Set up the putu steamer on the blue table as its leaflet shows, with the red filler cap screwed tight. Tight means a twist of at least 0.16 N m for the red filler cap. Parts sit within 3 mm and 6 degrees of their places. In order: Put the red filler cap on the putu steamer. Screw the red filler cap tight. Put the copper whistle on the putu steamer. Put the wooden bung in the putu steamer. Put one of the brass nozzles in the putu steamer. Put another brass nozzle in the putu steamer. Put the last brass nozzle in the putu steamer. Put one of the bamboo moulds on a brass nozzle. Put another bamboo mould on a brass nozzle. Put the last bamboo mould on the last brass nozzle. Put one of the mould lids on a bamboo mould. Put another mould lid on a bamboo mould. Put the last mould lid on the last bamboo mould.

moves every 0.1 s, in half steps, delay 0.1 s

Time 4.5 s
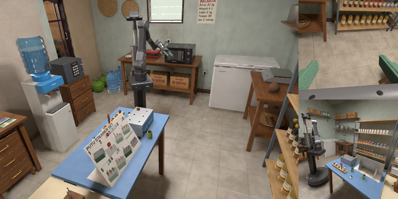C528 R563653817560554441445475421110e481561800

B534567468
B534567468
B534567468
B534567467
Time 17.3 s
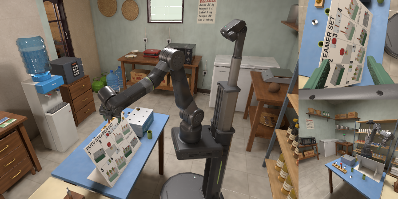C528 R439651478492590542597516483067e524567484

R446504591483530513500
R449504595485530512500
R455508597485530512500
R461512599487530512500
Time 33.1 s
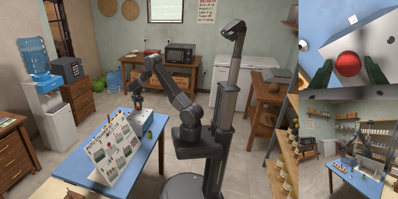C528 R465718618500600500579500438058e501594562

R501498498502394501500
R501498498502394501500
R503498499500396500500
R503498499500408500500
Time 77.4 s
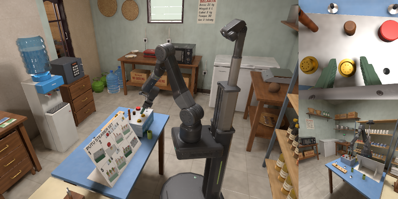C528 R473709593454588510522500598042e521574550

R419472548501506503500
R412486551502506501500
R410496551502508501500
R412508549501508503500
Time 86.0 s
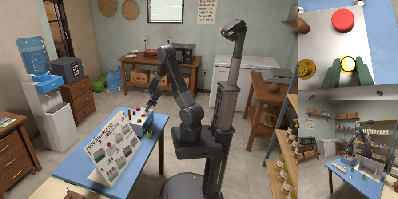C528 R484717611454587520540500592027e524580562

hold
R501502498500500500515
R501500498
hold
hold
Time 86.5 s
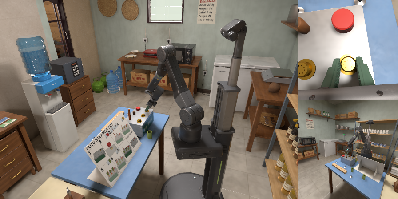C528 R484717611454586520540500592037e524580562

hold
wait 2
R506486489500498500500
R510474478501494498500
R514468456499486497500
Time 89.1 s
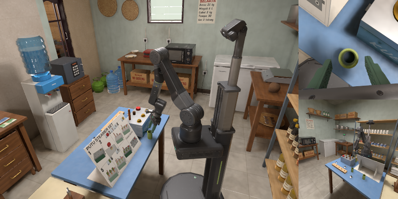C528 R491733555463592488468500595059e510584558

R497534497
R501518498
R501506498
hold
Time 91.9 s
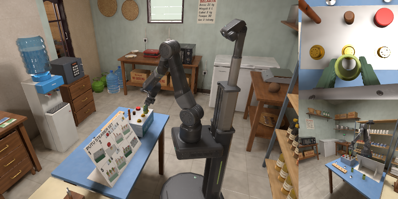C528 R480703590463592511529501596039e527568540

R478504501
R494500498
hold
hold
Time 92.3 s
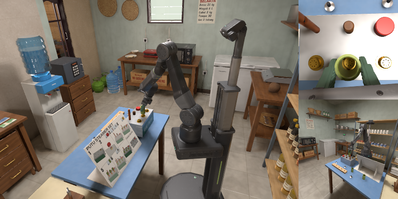C528 R476704591462592512530500595039e523570542

hold
hold
R501498496
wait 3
R501508498
R501518496
R501518498
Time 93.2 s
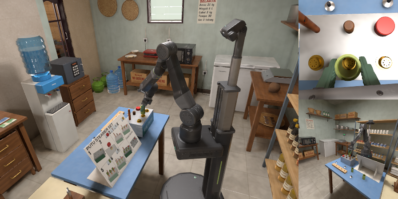C528 R476704591462592511530500595039e522570542

R503514499
R503514499
R501514498
R501514498
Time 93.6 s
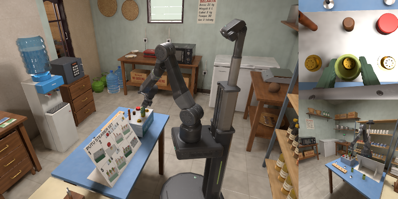C528 R476709591462592511530500595039e520572545

R501512498
hold
hold
R501502498501500498516
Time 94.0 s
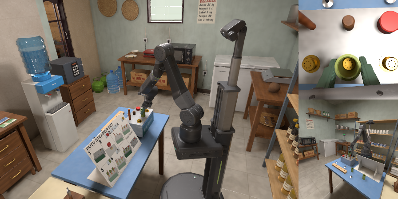C528 R476711591462592512530500595039e519574546

hold
hold
hold
R501500498
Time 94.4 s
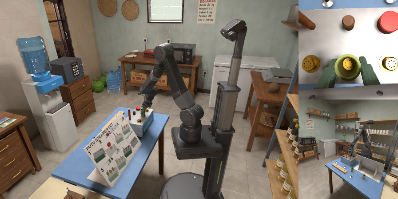C528 R476711591463592512530500595039e518574546

hold
hold
hold
R496480499500498500500
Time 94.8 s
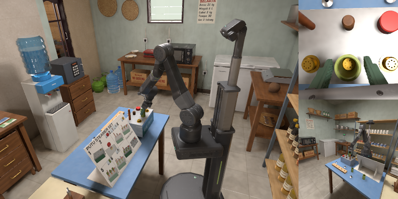C528 R476711591463592512530500595055e518574546

R490462499500494500500
R473444499501488503500
R453434500501482503504
R435432498499478502500
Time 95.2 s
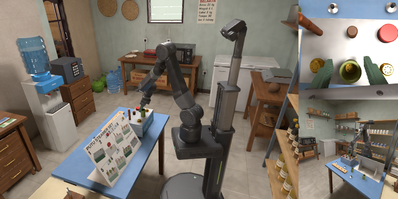C528 R471702591461592509523500597055e521571542

R422436493499472502500
R412446484501468503500
R407456475501466503500
R404470466499464502500
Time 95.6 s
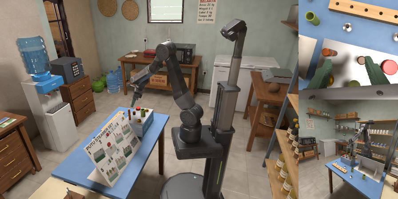C528 R453689589459591501501500600059e521569538

R405482458499462502500
R407496450499460502500
R413504441499460504500
R417514434499460504500
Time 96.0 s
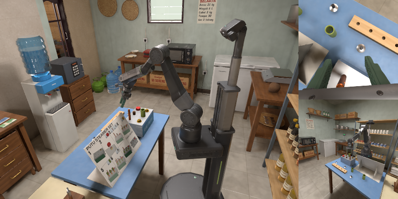C528 R432686579461591489472500596059e512574537

R423520430499458504500
R429528426499458504500
R436534422499460504500
R443538420499460504500
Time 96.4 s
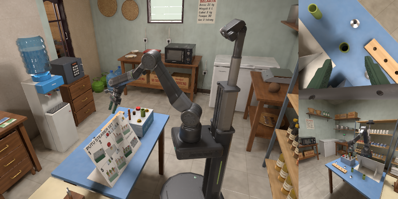C528 R415692564465590476443500582059e499581536

R449540418497462501500
R453544417497462501500
R457548417499462504500
R462550414499464502500
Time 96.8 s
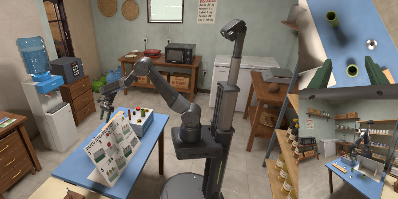C528 R403702546473590465421500562059e486591532

R465550413497464501500
R469552415497466501500
R472554418497468501500
R474556419497470501500
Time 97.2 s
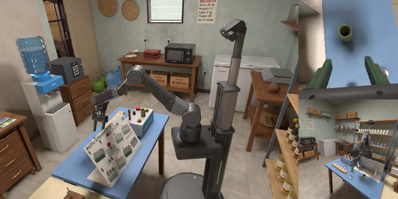C528 R395714527483589458408500539059e475602525

R476556425499474502500
R480546444499480502500
R485532465499488502500
R493514485
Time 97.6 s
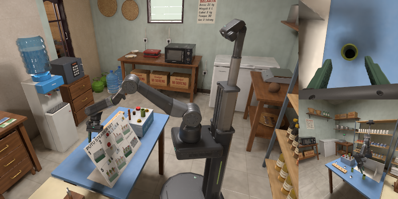C528 R390725513490589455402500521059e466613518

R499502496500498500500
R503498499
hold
hold
hold
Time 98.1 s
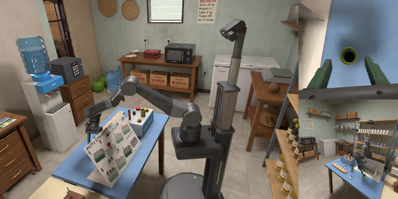C528 R389726512491589454402500520059e465616517

R502498501
R501498503
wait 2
R503498499
hold
R501514492
R498542476
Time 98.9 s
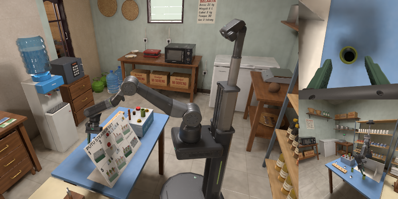C528 R389726512491589454402500520059e465616518

R496558469497500501500
R497556478
R499542491
R499524496
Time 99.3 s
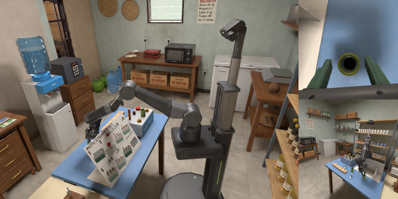C528 R388737507491588453402500520059e461623515

R501510498
hold
hold
hold
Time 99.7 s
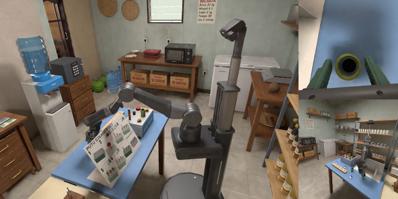C528 R388741507490588453402500520059e460626515

R502498501500502500460
R503498499500502500460
R503498499500500500460
hold
R502500501502500501460
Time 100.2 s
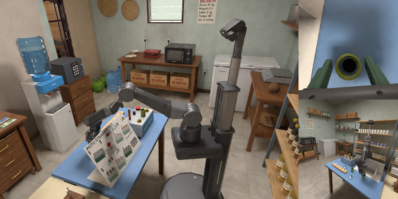C528 R388741507490588453402500520039e460625515

R502500501502500501490
R502492501500500500490
R502478501500500500490
R506458508500504500500
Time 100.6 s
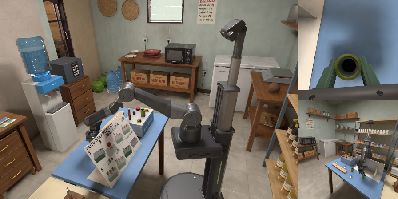C528 R388741507490588454402500520039e460625515

R510440520500510500500
R513426534500516500500
R516414544500520500500
R521408550500522500500
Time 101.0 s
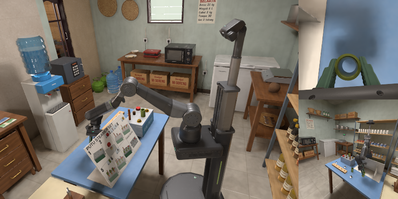C528 R390727513486588455404500529039e468611518

R526408552500524500500
R529410555500526500500
R531412556501528498500
R534414554501528498500
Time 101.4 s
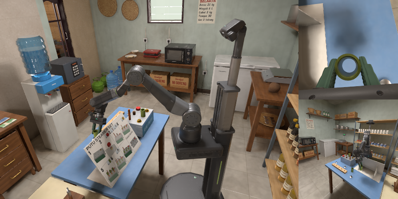C528 R395709523478588458411499545039e477599522

R538416554500528500500
R544418556500530500500
R547420559500532500500
R551424559500532500500
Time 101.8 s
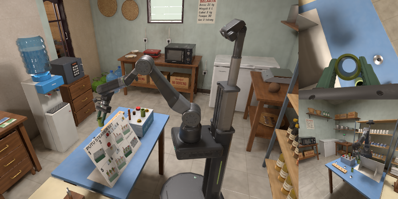C528 R403690536470588464423500564039e491585525

R560430559500534500500
R567438558500534500500
R573446558501534498500
R580460556501536498500
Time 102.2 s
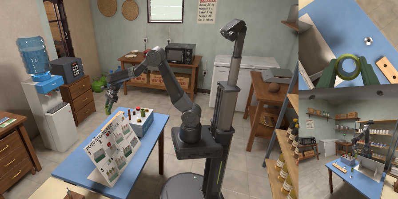C528 R416675549461588472442500582039e508573526

R589476555500536500500
R593494550500536500500
R594514546501534498500
R592534539501532498500
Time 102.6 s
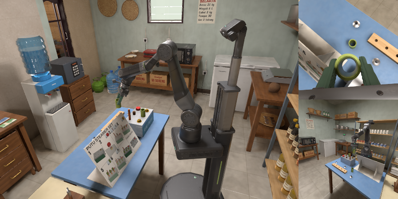C528 R434670561455588484467500594039e523566525

R589552531501532498500
R581564522501530498500
R572576517502528501500
R564584512502524501500
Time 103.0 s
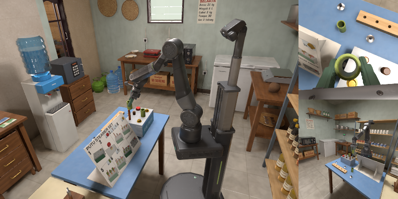C528 R454680569453588495490501600039e530563526

R557588506501520498500
R545578503501516498500
R530560500500512500500
R518536498500508500500
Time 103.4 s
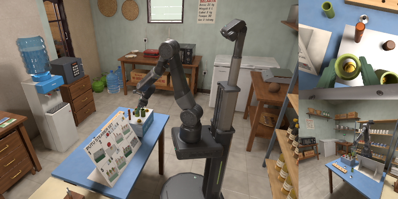C528 R466699571453588503506500600039e525567532

R510514497
hold
hold
hold
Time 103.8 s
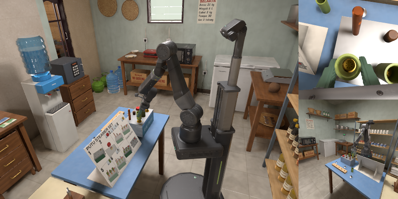C528 R468704571453588504510500599039e522568535

hold
hold
R499498497
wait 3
R501508498
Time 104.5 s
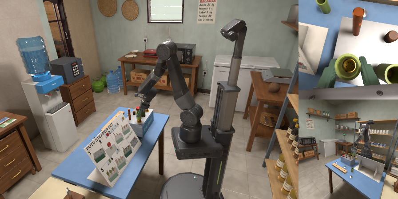C528 R468704571453588504510500600039e522568535

R501518498
R501518498
R503516499
R503514499
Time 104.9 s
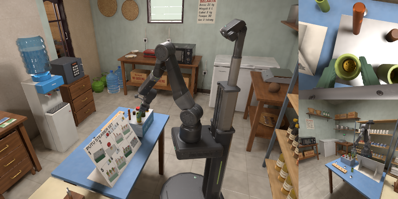C528 R468707571453588504510500600039e520570537

R501514498
R501514498
R503512499
hold
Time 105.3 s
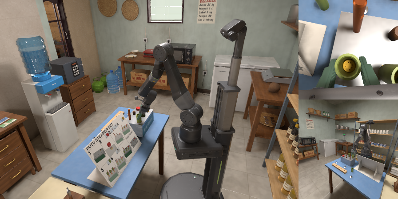C528 R468710571453588504510500600039e517572539

hold
R501504498501500498516
R501502498
hold
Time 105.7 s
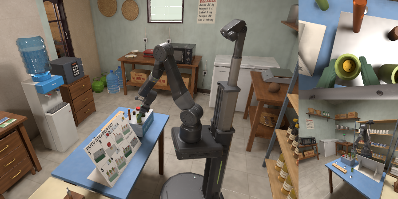C528 R468710571453588505510500600039e517572539

hold
hold
hold
hold
hold
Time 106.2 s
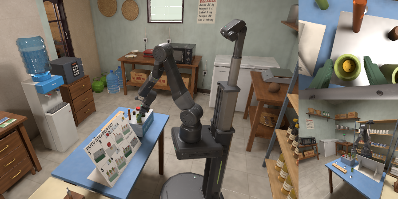C528 R468711571453588505510500599055e517572539

hold
R505480498500496500500
R508460496500492500500
R505438498500488500500
R494424498500482500504
